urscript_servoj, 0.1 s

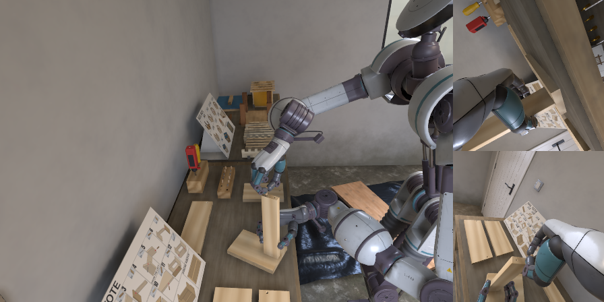R joints 76 12 -68 117 36 -85 49, 547 243 1133, 12 11 -99, 76 64 16, 0, tips 24 45 133, 27 68 136, 8 55 85. L joints 17 35 -51 122 -59 -84 -4, 532 243 918, 45 89 -9, -89 46 3, 48, tips 21 -23 153, 30 -91 154, 6 -91 155. Torso joints 545. Base. Camera 531 980 1704, 15 -86 -49, -99 -12 -9
servoj([1.3282, 0.2087, -1.1938, 2.0361, 0.6260, -1.4856, 0.8613]) # right
rq_move(255) # right
set_thumb([0.024, 0.045, 0.133]) # right
set_index([0.027, 0.068, 0.136]) # right
set_middle([0.008, 0.055, 0.085]) # right
servoj([0.2957, 0.6163, -0.8846, 2.1223, -1.0253, -1.4664, -0.0723]) # left
rq_move(152) # left
set_thumb([0.021, -0.023, 0.153]) # left
set_index([0.030, -0.091, 0.154]) # left
set_middle([0.006, -0.091, 0.155]) # left
set_torso([0.545])
set_base([0.000, 0.000, 0.0000])

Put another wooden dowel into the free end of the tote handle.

servoj([1.3254, 0.2096, -1.1958, 2.0358, 0.6229, -1.4832, 0.8612]) # right
set_thumb([0.024, 0.046, 0.132]) # right
set_index([0.027, 0.066, 0.135]) # right
set_middle([0.008, 0.055, 0.084]) # right
servoj([0.2955, 0.6162, -0.8842, 2.1228, -1.0243, -1.4665, -0.0725]) # left
rq_move(183) # left
set_thumb([0.026, -0.065, 0.140]) # left
set_index([0.030, -0.064, 0.146]) # left
set_middle([0.007, -0.078, 0.152]) # left
set_base([0.000, 0.000, 0.0001])
